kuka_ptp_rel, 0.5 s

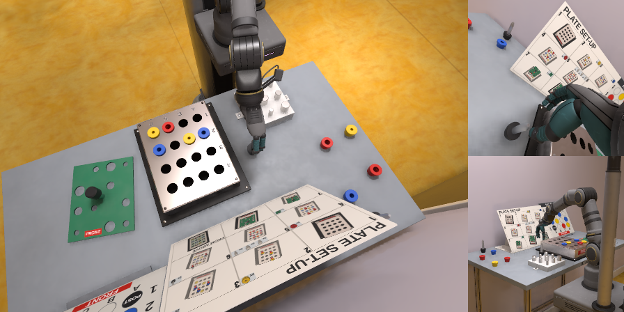R joints 14 18 -4 96 7 29 -8, 557 -138 106, 0 0 -100, 97 -25 0, 45, tips 12 10 105, 18 68 106, 4 68 105. Torso joints 493. Base. Camera 787 -291 660, -35 14 -93, 39 92 -1

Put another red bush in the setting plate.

PTP_REL {A1 0.06, A2 0.03, A3 0.02, A4 -0.03, A5 0.06, A6 0.01, A7 -0.07}
GRIP(45.5)
SET_base({forward 90.8, left 66.6, turn_left 0.05})
